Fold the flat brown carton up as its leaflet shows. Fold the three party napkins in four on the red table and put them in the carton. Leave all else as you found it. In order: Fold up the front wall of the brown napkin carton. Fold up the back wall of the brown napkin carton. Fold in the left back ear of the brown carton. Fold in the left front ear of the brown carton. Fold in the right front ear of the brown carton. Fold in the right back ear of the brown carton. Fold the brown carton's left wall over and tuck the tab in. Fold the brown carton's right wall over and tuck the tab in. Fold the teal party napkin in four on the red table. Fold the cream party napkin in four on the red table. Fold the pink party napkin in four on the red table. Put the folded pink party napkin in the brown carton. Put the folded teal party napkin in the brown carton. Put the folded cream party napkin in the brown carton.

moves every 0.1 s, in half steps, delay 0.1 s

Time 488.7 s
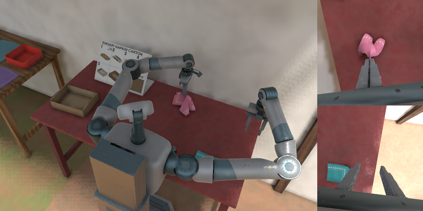C545 R634784487499600500590501456059e644756412 L550808584500600501461501408002e465749572

hold
hold
hold
hold
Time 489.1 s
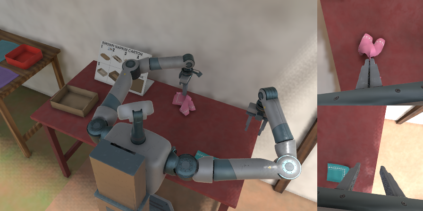C545 R634784487499600500590501456059e644756412 L550808584500600501461501408002e465749572

R489502507499502504500 L496472499500492500500
R482502515495506509500e499488523 L494442498498482499500e506462487
R471504524493512515500e498478531 L494410498500468500500e511442478
R465504530492516518500e497474535 L492400499500460500500e510436476
R461504535492518523500e498478539 L491410497500454500500
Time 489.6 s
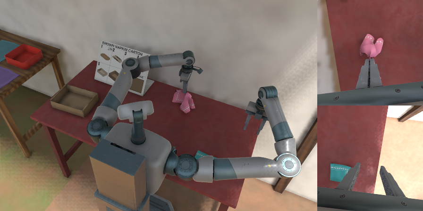C545 R631785490494600497588504453059e644753415 L549799585500600500471500404002e466742570

R460504537492518525500 L489430496500452500500
R460504537492518525500 L488448498500452500500
R460506539492518525503 L488458498500452500500
R460504539492518525500 L486464497500452500500
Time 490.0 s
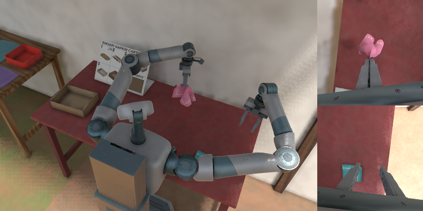C545 R625785496480598494581513443059e643752422 L548787584500600500498500400002e465736568

R460504539492518525500 L487468496500452500500
R460504539492518523500 L487472496500452500500
R460504539492518523500 L487476496498452499500
R460504539492518525500 L488482498498452499500e497480491
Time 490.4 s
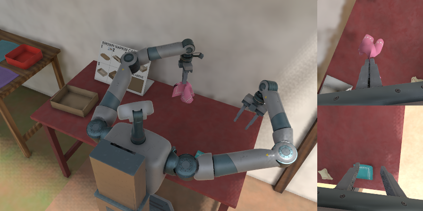C545 R619786502466594492573521435062e643752428 L546781584500600501525501403002e464733567

R461502540492518525500e496498539 L488484498500452500500
R461504540492518525500 L488488498500452500500
R461502540490518524500 L489490496500452500500
R459502541490518524500 L489494496501452498500
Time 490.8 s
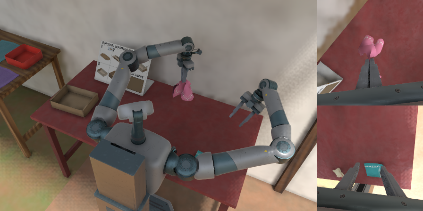C545 R613787509452588492562527427062e643752434 L545779584500600500550500413002e463730566

R459502541492518525500 L488496498501452498500
R459502541492518525500 L488496498500452500500
R461502540492520525503 L489496496500454500500
R461502540492520525500 L491498497500454500500
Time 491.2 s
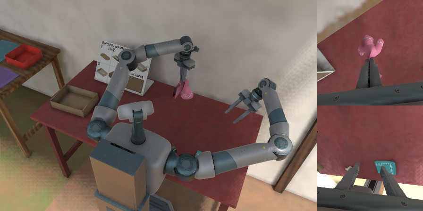C545 R608787515441581492552530420062e643754438 L544778584500600500569500428002e462729566

R463502541492520523500 L491498497500452500500
R461502542492518523500 L491498497500452500500e497488495
R461502542492518525500 L489498496500452500500e497486495
R463500542492518525500 L489498496500452500500e497486495
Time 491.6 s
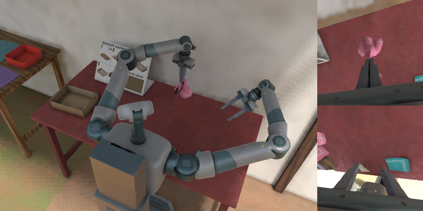C545 R601787523429571496537532413065e642757443 L542777583500600500587501451002e460726565

R463500542492518525500 L491498497498452499500e497490495
R463500542492518525500 L491498497498452499500
R462502544492518525500 L490498499500452500500
R463500542490520524500 L490498499500452500500
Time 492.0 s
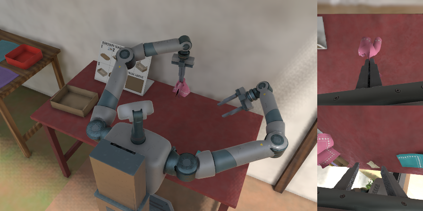C545 R595787530420560500524532408065e642761446 L541777583500600500597500476002e459725565

R463500542490520524500e497518522 L491498497501452498500
R465500543492520525500e497516522 L491498497501452498500
R465500543492518525503 L491498497501452498500
R465500543492518525500 L491500497500452500500
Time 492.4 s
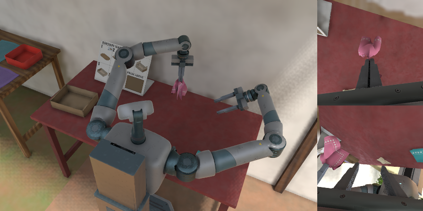C545 R590787537413548506510529405066e642764448 L540776583500600500600500503002e457723564

R465500543492518525500 L491500497500452500500e502488494
R465500543492520525500 L491500497500452500500e503486492
R465500543492520525500 L491498497500452500500e501486492
R467500544492518525500 L491500497500452500500e500488494
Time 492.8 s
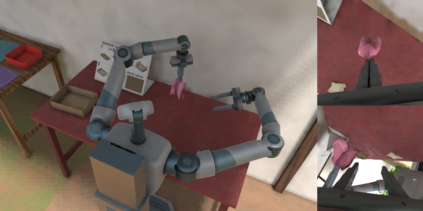C545 R585787544408536513496525403068e642768450 L539776583500600500595500530002e456721563

R466500546492518525500 L492500497500454500500
R466500546492518525500 L492500497500454500500
R466502546490518524500 L492500497500452500500
R467500544490520524500 L492500497501452498500
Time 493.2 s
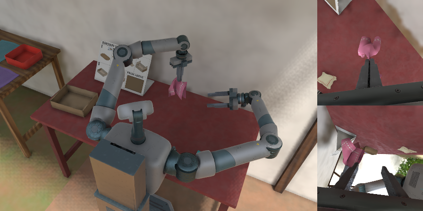C545 R579787552405524521483519403068e641772452 L538776582499600500584500554002e456719562

R468500544492520525500 L492500497501452498500
R468500544492520525500 L492500497501452498500
R468500544492518525503 L492500497498452499500e503488491
R468500544492518525500 L492500497498452499500
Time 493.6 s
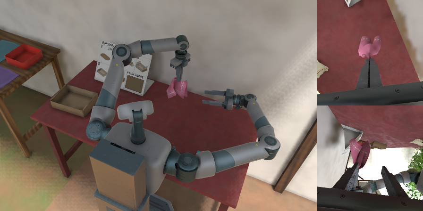C545 R574787559405512530471510405068e641777454 L538776582500600501566499575002e454717562

R469500542492518523500 L492500497500454500500
R473502535492516518500 L494500498500460500500
R480500527495512515500e495514509 L494500498500470500500
R488500517497508509500 L496502499500482500500
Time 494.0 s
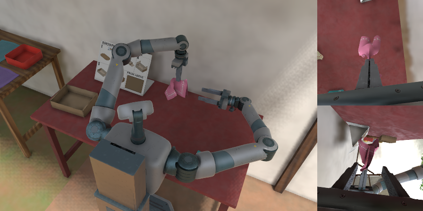C545 R570787566408503539461502408071e640781455 L537776582500600500546500589002e454715560

R493500508 L496502499
hold
hold
hold
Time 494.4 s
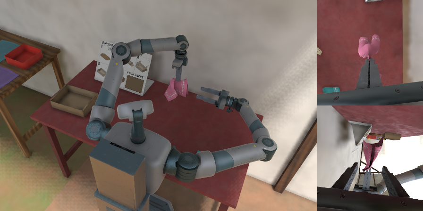C545 R569787568409500541459500409071e640782455 L537776582500600500541500591002e454715560

hold
hold
hold
hold
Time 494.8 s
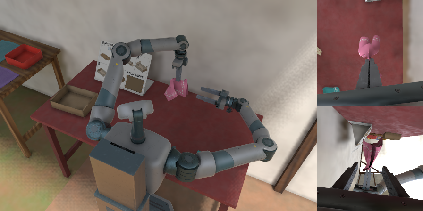C545 R569787568409500541459500409071e640782455 L537776582500600500541500591002e454715560

L496502499500498500500
hold
hold
hold
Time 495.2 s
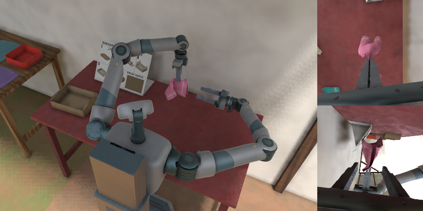C545 R569787568409500541459500409071e640782455 L537776582500600500540500591002e454715560

hold
hold
R486500504
R474502508500500500497
R459502516
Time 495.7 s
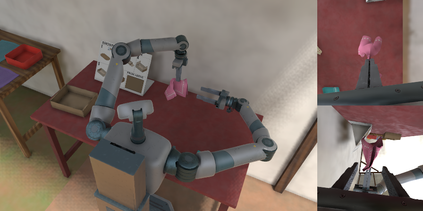C545 R569787568409500541459500409071e640782455 L537776582500600500540500592002e454715560

R449502519
R444502522
R442502523500500500497
R442502523
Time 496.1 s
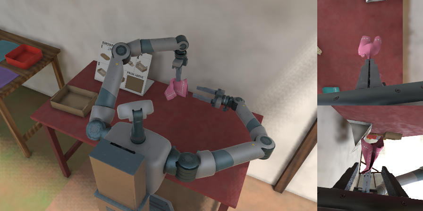C545 R561787571409500541459500409065e638783461 L537776582500600500540500592002e454715560

R441502525e484494543
R442502523e483498539
R442502523500500500497e483496539
R449502519e484498535
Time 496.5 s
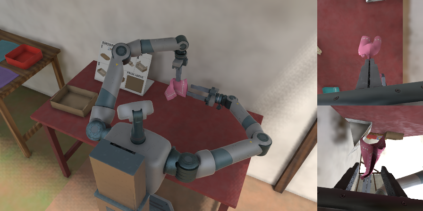C545 R552787576409500541459500409062e635783466 L537776582500600500540500592002e454715560

R461504515e487502527
R476502509
hold
hold
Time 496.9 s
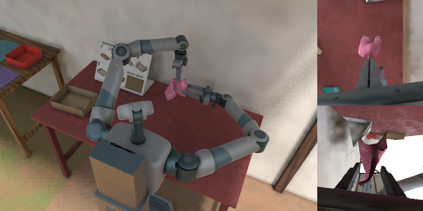C545 R546788578409499541459499409062e634783469 L537776582500600500540500592002e454715560

hold
hold
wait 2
R498500499501500498484
hold
